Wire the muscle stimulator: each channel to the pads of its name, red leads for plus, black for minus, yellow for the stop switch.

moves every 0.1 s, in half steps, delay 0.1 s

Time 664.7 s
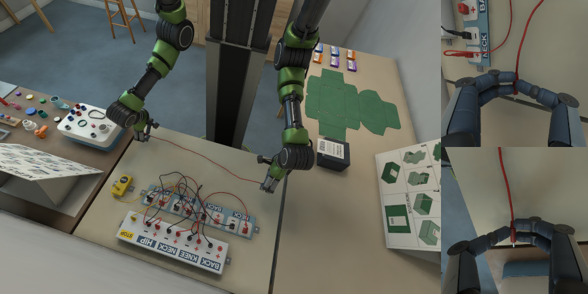C558 R425695381500600500474500404004t500486628i512507630m488508630e464599427 L551682319473592472531536588000t500510626i512493630m488493630e563599401

hold
R504494495497496502500m500498500 L496498500499500503500
R507490489494490506500 L492496498497498507500
R515482474488484515500 L486494497496498512500
R520474464482478521500m500498499 L481492496495498515500
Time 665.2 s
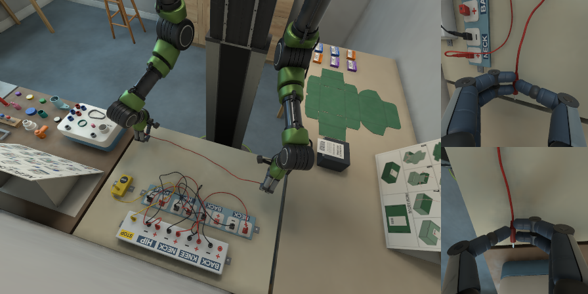C558 R426694380499600499476498403004t500486628i512507630m488508630e465599428 L550682318472592471530537588000t500510626i512493630m488493630e563599402

R523468455477474524500 L475492494494498520500
R528464450474472523500 L471490492493496523500
R530462446472474522500t500503499 L469490491492494524500
R531460440469476522500m500497498 L468488490493494526500
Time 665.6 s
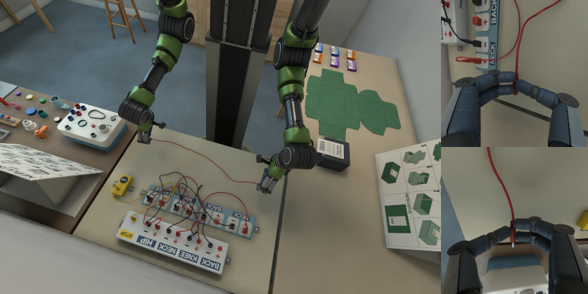C558 R428690374488599488488487402004t500486628i512507630m488508630e465598436 L546681317465588468525542587000t500510626i512493630m488493630e562599402

R532458438466478521500t500504498i500497499 L469488491493494526500
R532456438464480518500t500504498m500496498 L470488490493494526500
R531456440463484516500t500505498i500496499 L473488491493492526500
R528458447461488513500i500496498m500495498 L476488492491490527500
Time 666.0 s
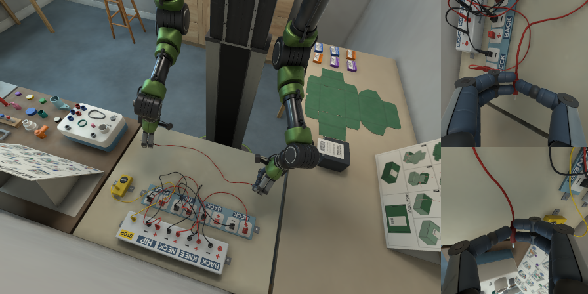C558 R433683363478592469505469405003t500487628i512507630m488507630e461596444 L541679316453580463515548586000t500510626i512493630m488493630e561599403

R525460454458492512500t500506497i500495497m500495497 L481486493491488527500
R522460460457496510500 L484486493492488524500
R522460463456500509500m500495497 L486486492492488524500
R523458465454502505500 L485486491492488524500
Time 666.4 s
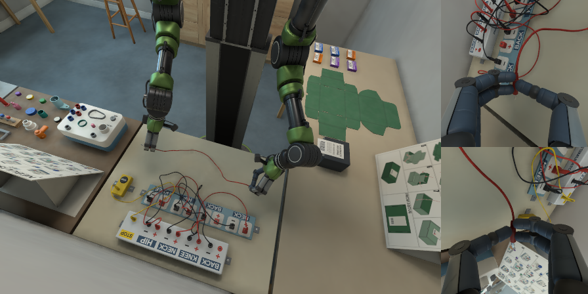C558 R438674352473579444516447417002t500488628i512507630m488507630e456594450 L536676313443569456501554584000t500510626i512493630m488493630e560598404

R523458465453504501500 L485486491492486524500
R522458463453506496500 L485486491492486524500
R522458463455506493500 L486488492493486526500t500488495i500518483m500518486
R523458465456508490500 L485486491493488526500
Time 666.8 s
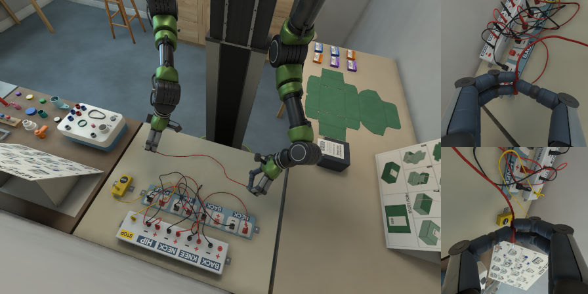C558 R442667345470560426515426434002t500488628i512507630m488507630e451591455 L533673312438558448486557581000t500510626i512493630m488493630e559598405

R523460465457508487500 L485486491492488524500
R521460466458508486500 L485486491492488524500
R519462467459508483500 L485486491492486524500t500486492m500517485
R519462467461508482500 L485486491492486524500
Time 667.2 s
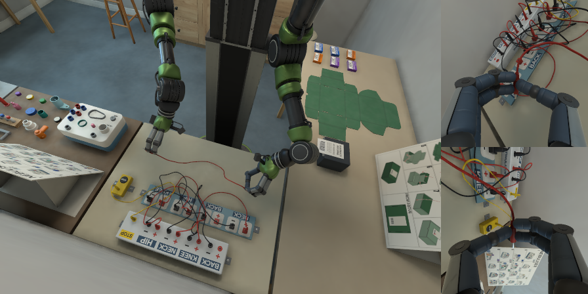C558 R446659338469541414507411454002t500488628i512507630m488507630e447590457 L530671310434546441472558577000t500510628i512493630m488493630e558598406

R521462466461508479500 L485486491492488524500
R519462467465508477500 L486486492492488521500
R514474477475504483500 L490490495495492515500
R507486489
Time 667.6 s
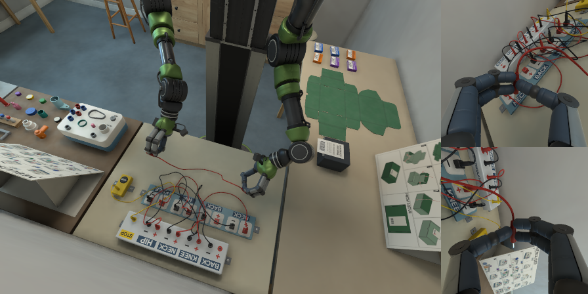C558 R449652332468525408494403476002t500488628i512507630m488507630e445590456 L528668308433534434458556571000t500510627i512493629m488493630e558598406

hold
L500498500
hold
hold
hold
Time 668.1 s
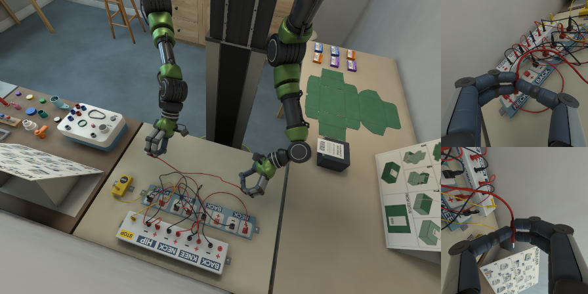C558 R450651330469521407490402482002t500488628i512507630m488507630e445590456 L527667307433531432455555570000t500510627i512493629m488493630e558598407

R500500500
Rt500505498i500494496m500494497 L500498500
hold
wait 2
R507486489487504491500t500507497i500493496 L493494497498496508500
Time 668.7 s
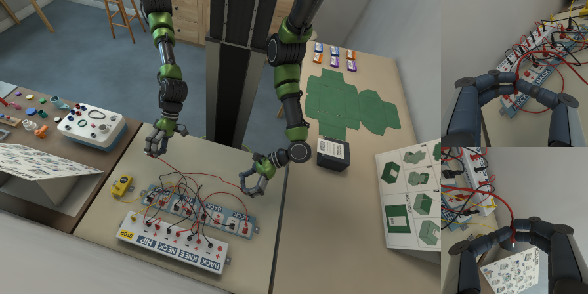C558 R450651330469521407490402481002t500488628i512506630m488507630e445590456 L527667307433531432455555570000t500510627i512493629m488493630e558598407

R513474475477506482500t500507496m500493496 L489490493493492516500
R519464467469508472500 L482486490492490521500
R519462467466506469500t500508496i500491495 L482484490492488524500
R519464467466506469500t500508496i500491494m500492495 L481482488492488524500
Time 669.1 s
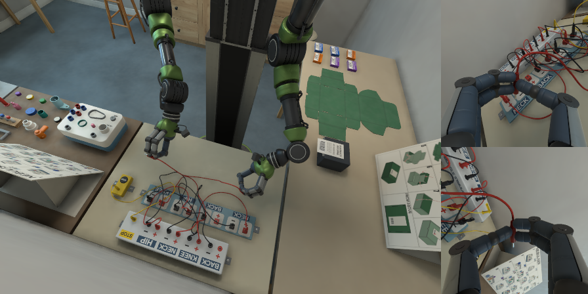C558 R451647327467514406482402492001t500488628i512506630m488507630e445591455 L525666306434525429448554567000t500510627i512493629m488493630e558598406

R519466467468504468500 L481482488492488524500
R519470469470504467500t500509495i500490493m500491494 L481482488493488523500
R518476472473502465500 L480482487493488523500
R518482472475502464500 L478482488494488525500
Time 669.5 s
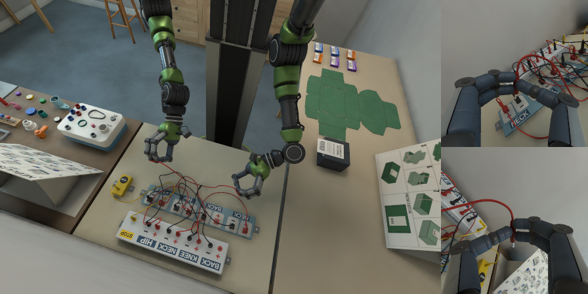C558 R454641321466502406463408512001t500488628i512506631m488507630e446592453 L522662304437512424437548560000t500510627i512493629m488493630e559598406

R518486472477502463500t500510494m500490493 L477482486494488525500
R516488473478500464500 L478484483494488525500
R517488475479498463500 L477482482494488525500
R517486475478498462500t500510495i500489492m500489493 L476484480496488524500
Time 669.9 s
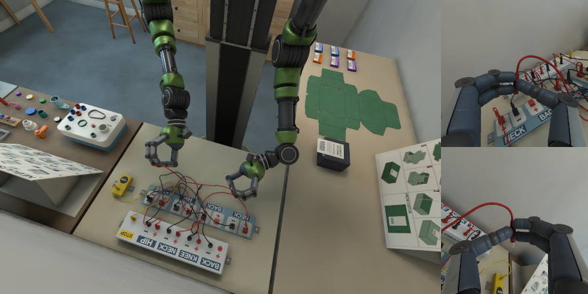C558 R457638317464497407447419523001t500489628i512506631m488507630e447593449 L518659302441502420427541555000t500510627i512493629m488493630e561598405

R519486474480496461500 L474484481496488524500
R517488475482496460500 L473482479498488523500
R517488475483494461500 L473482479499486524500
R517488475483494461500 L473484476500486523500i500517485
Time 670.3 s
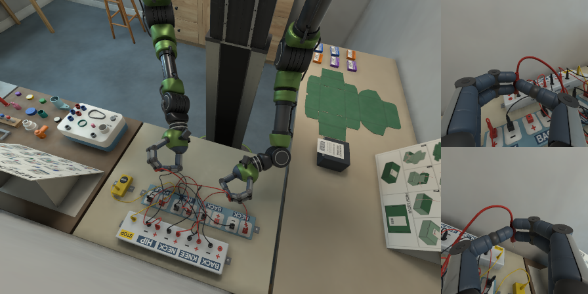C558 R460636312464493407428439532000t500489627i512506631m488507631e449595446 L513656297448491415417530547000t500510627i512493629m488493630e564599401

R519488474484492460500 L473486476502484522500
R518488472484490460500 L474486474504484521500
R516490473486490459500 L474490474506484520500
R511494472487490461500 L479496473506484517500
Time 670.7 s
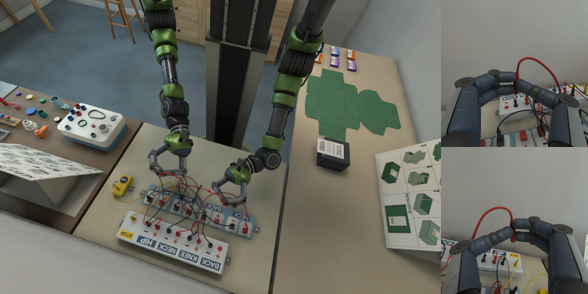C558 R462634307466492406416458534000t500489627i512506631m488507631e450596442 L509654293457486411411519540000t500510627i512493630m488493630e566599397

R505500471489490460500t500509496m500489492 L484504475508486514500
R499510472493492462500 L489512479508488509500
R497518476496494467500 L491516482509490506500
R497522483500496477500 L493516488
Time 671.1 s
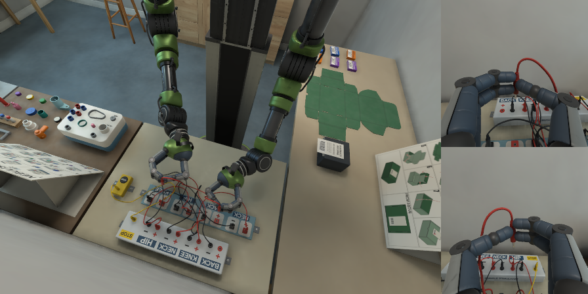C558 R464634301470493405406485531000t500489627i512506631m488507631e453598437 L506654288467486406405508532000t500510627i512493630m488493630e565600392

R496522490t500511493i500490494m500490494 L497516495507496503500
R499516498501498494500 L499508498
hold
hold
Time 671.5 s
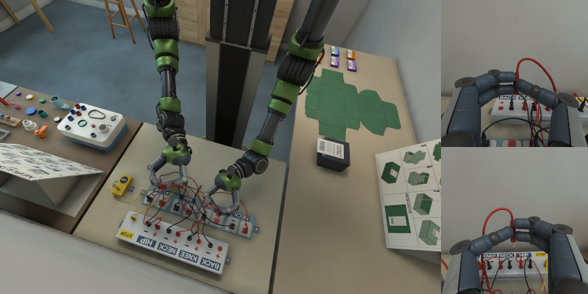C558 R463638299471496404404495529000t500490627i512506631m488507631e454599433 L505657286471489405404505529000t500510627i512493630m488493630e564600389

hold
hold
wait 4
L503498505508500497500
L504498507516500495500
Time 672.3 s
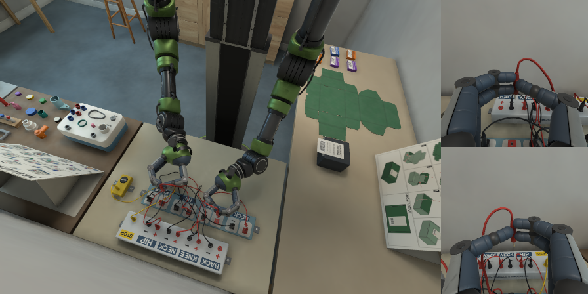C558 R464638299471497404404495529000t500490627i512506631m488507631e454599433 L505657286471489405404504529000t500510627i512493630m488493630e564600389

L506498506516498495500
hold
L502498503
R501498502
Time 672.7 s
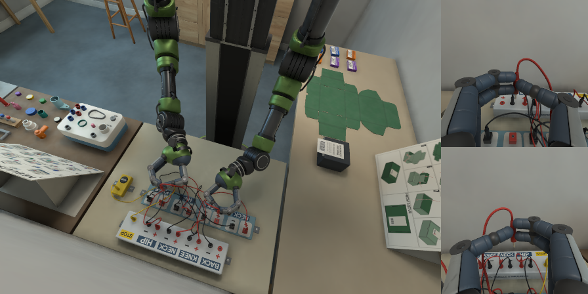C558 R464638299471496404404495529000t500490627i512506631m488507631e454599433 L506657287471497404404505529000t500510627i512493630m488493630e566600393

hold
hold
R501506502e500508500 L501506502e499508498
R501520502e500522500 L501520502e499522498
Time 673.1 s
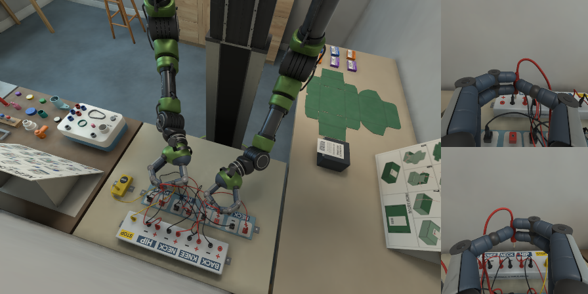C558 R464638299471496404404495529000t500490627i512506631m488507631e454599433 L506657287471498404404505529000t500510627i512493630m488493630e567600394

R501538502e500538500 L501538502e499538498
R501554502e501548497 L501554502e497550495
R501560502e501552497 L500560500e496554490
R501560502e501552497 L500560500e497554492
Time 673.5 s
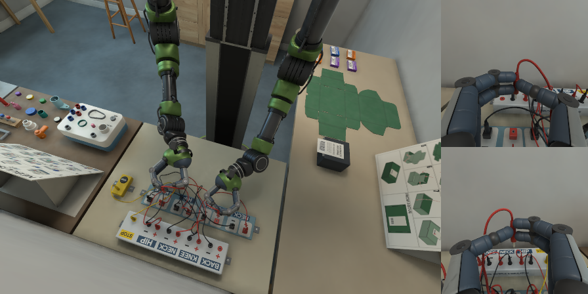C558 R464642299471497404404495529000t500490627i512506631m488507631e454604433 L506661287471498404404505529000t500510627i512493630m488493630e566605393

R499554503e500552500 L498554501t500481485i500516490m500516489e498552497
R499550503e499552503 L499550503e500552500
R499548503e499552503 L499548503e501552502
R499550503e500552500 L502550503e501552502
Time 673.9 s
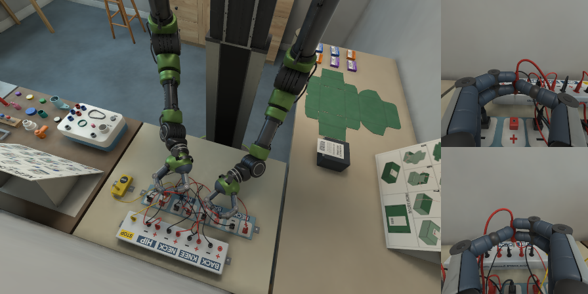C558 R464654299471496404404495529000t500490627i512506631m488507631e454613432 L506672287471498404404505529000t500510627i512493630m488493631e566614392

R501552502e500552500 L501550502e500552500
R501548502e499552503 L501546502e502552503
R501536502e500548507 L501534502e504548510
Re500532507 L499520503e504532510
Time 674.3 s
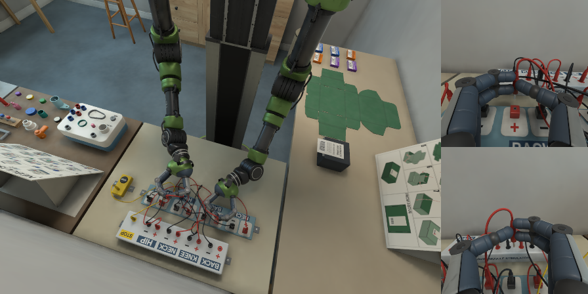C558 R464663299471496404404495529000t500490627i512506631m488507631e454622432 L506681287471498404404505529000t500510627i512493630m488493631e566623392

hold
R501498502500500500500 L499500503
hold
hold
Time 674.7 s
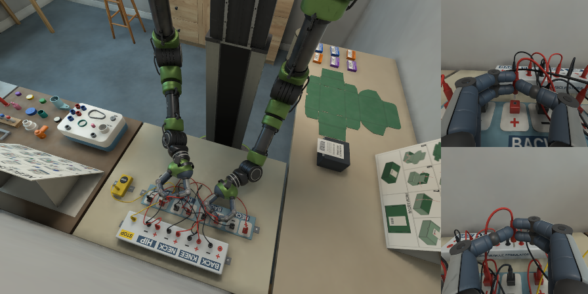C558 R464665299471497404404495529000t500490627i512506631m488507631e454626433 L506684287471498404404505529000t500510627i512493630m488493631e567627394

L501504506501500502500
L502506511
L501508506
L500510500
L497510492
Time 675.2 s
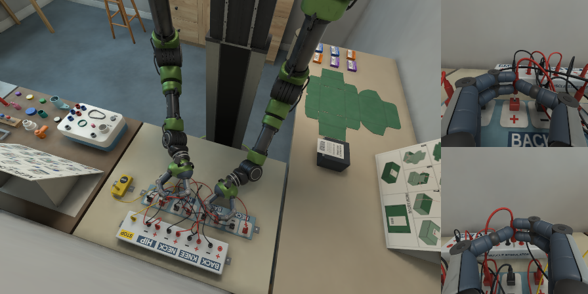C558 R464665299471497404404495529000t500490627i512506631m488507631e454626433 L506684288471498404404504529000t500510627i512493630m488493631e567627394

L497510492
L497508495
L501508502
L501510506
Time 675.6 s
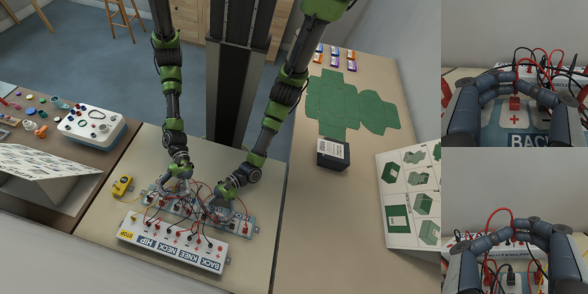C558 R464665299471497404404495529000t500490627i512506631m488507631e454626433 L505686287471498404404504529000t500510627i512493631m488493631e566627391

L501508506
L501508506
hold
hold
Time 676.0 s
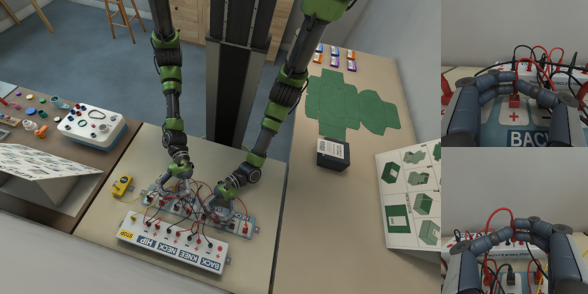C558 R464665299471497404404495529000t500490627i512506631m488507631e454626433 L505687287471498404404504529000t500509627i512493631m488492631e565627391

hold
hold
hold
hold
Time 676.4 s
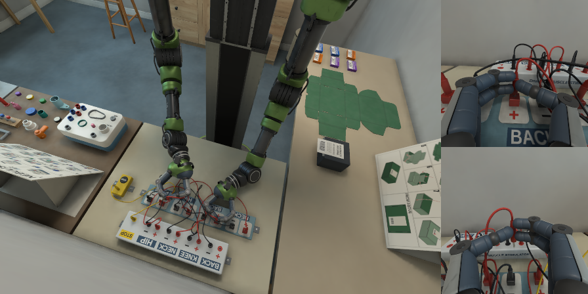C558 R464665299471497404404495529000t500490627i512506631m488507631e454626433 L505688287471498404404504529000t500509627i512493631m488492631e565627391

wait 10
Li500517487m500518487
L501498502t500485489i500514489m500515489
L500496500503500501500t500494496i500505495m500505495
L499494498511500498500t500505502i500494499m500494499
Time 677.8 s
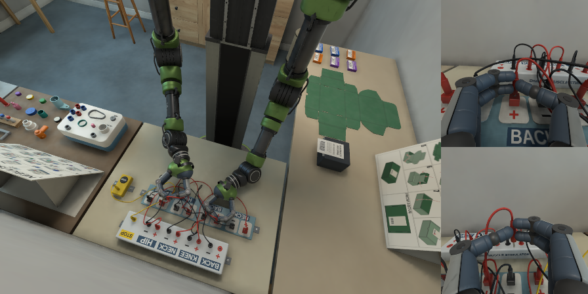C558 R464665299471497404404495529000t500490627i512506631m488507631e454626433 L505688287471498404404504529000t500509626i512493631m488492631e565627391

L496490498520500494500t500508503i500491499m500491499
L497488499528500492500t500510504i500490500m500491500
L499486498528500492500i500494501
L502490499520500494500t500502501m500498501
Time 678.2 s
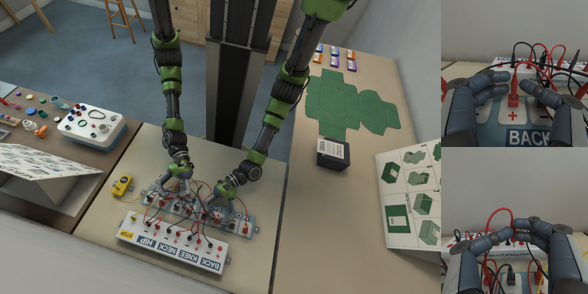C558 R464665299471497404404495529000t500490627i512506631m488507631e454626433 L505687287471508405404503529013t500516629i512486630m488485630e567627395

L502494499
hold
hold
hold
L500498500505500497500
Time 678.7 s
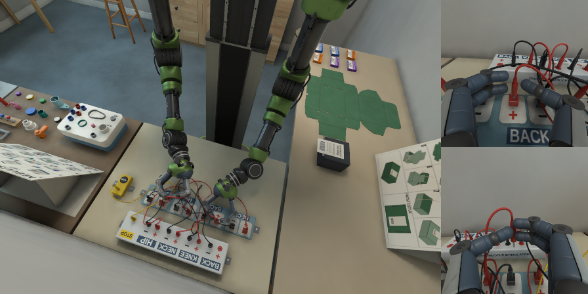C558 R464665299471497404404495529000t500490627i512506631m488507631e454626433 L505686287471517406404503529018t500518630i512483631m488483631e569626398

L499498498510500496500t500495500i500504500m500505500
L501498497510500496500i500505500
Lt500494500i500505500m500506500
Lt500494500i500505500m500506500
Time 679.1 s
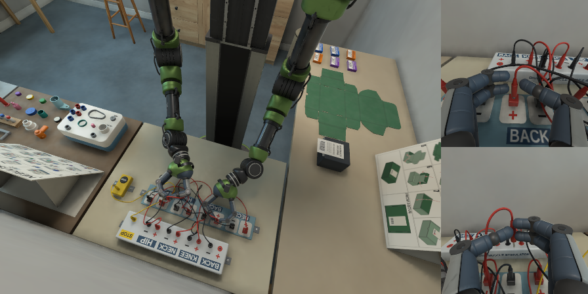C558 R464665299471497404404495529000t500490627i512506631m488507631e454626433 L505686286472522407405504530012t500515630i512486631m488486631e569626398

Lt500494500i500505500m500506500
L499498503t500500499i500505500m500501499
Li500506500
Lt500495497i500502498m500504497
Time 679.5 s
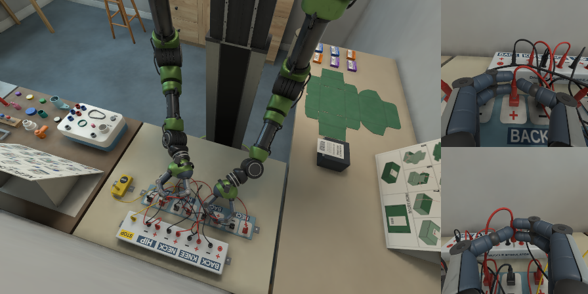C558 R464665299471497404404495529000t500490627i512506631m488507631e454626433 L505686286472523407405504530004t500511631i512490631m488489632e569626398

Lt500490495i500504497m500508497
Lt500488494i500504496m500508496
hold
L501494502t500491495
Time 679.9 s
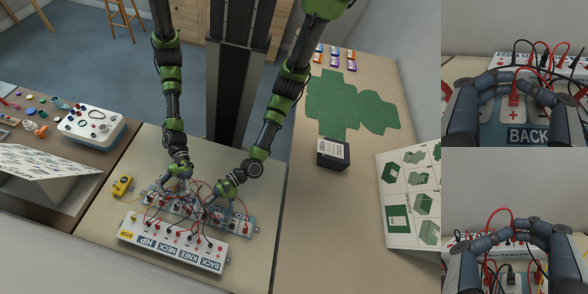C558 R464665299471497404404495529000t500490627i512506631m488507631e454626433 L505686286472523407405504530003t500510630i512492631m488490631e569626398

L500488500
L502482499
L501472497t500491494i500506497m500509496
L501462502t500490494
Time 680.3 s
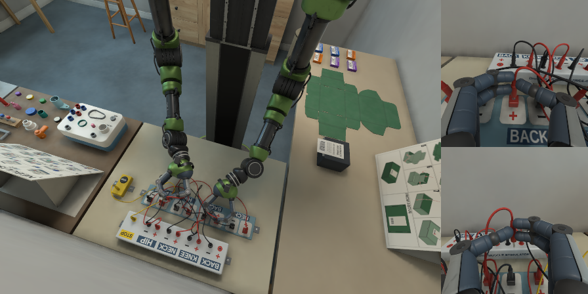C558 R464665299471497404404495529000t500490627i512506631m488507631e454626433 L505685286472523407405504530002t500510629i512492630m488490631e569626399

L500448504
L501430506m500509495
L502416503
L503412498
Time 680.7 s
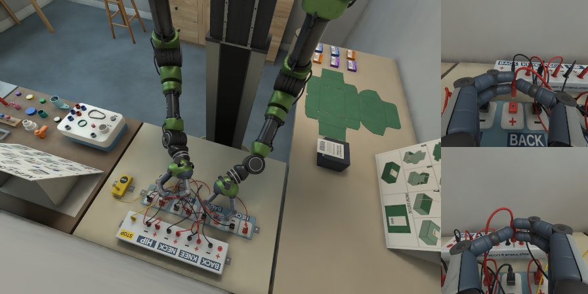C558 R464665299471497404404495529000t500490627i512506631m488507631e454626433 L505677286472523407405504530002t500509629i512492630m488490631e571625403

L504420488498502501500
L508444464497508502500
L513466438495516503500
L517484418495520503500
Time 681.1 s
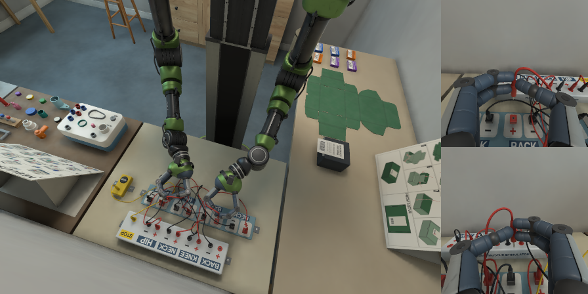C558 R464665299471497404404495529000t500490627i512506631m488507631e454626433 L505664285471523407405504531002t500509629i512492630m488490631e572624406

L519494413494522501500
R500500500 L515510422496518500500
L511528434497514499500
L503554456
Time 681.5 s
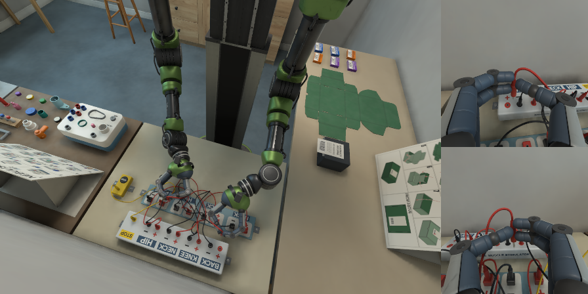C558 R464665299471497404404495529000t500490627i512506631m488507631e454626433 L508662270459519411409504542001t500509629i512492630m488490631e564627394

L496572472
L494576487
L497566495
L500542500
